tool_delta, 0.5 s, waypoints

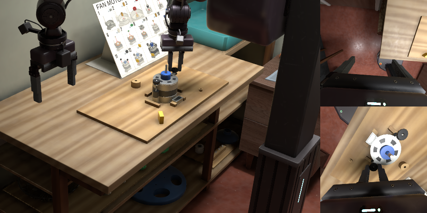R 101 842 1737, 0 100 0, -99 0 -14, 24. L -231 659 1200, 0 100 0, 57 0 82, 110. Base. Camera 953, 3 50 86, 100 -6 0

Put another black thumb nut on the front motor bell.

R501498501500500629477 L500500500 B500500500
